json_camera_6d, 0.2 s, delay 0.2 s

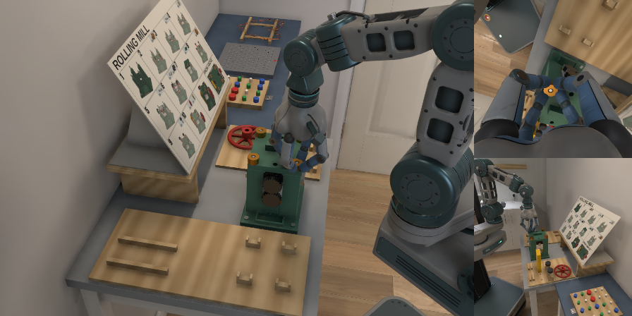R 127 10 1056, -1 77 64, -84 -35 41, 17, tips 0 -18 155, 14 0 155, 0 18 157, -25 0 158. Base. Camera 849, 0 -77 -63
{"arm": {"position": [0.127, 0.010, 1.056], "rotation": [-0.536, 0.535, -0.653, -0.844, -0.347, 0.408], "gripper": 0.017, "thumb": [0.000, -0.018, 0.155], "index": [0.014, 0.000, 0.155], "middle": [0.000, 0.018, 0.157], "ring": [-0.025, 0.000, 0.158]}, "base": [0.000, 0.000, 0.000]}

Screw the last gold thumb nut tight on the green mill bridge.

{"arm": {"position": [0.131, 0.007, 1.061], "rotation": [-1.000, 0.016, -0.026, -0.030, -0.633, 0.773], "gripper": 0.002, "thumb": [0.000, -0.005, 0.148], "index": [-0.008, 0.000, 0.140], "middle": [0.000, -0.011, 0.140], "ring": [0.007, 0.000, 0.140]}, "base": [0.000, 0.000, -0.002]}
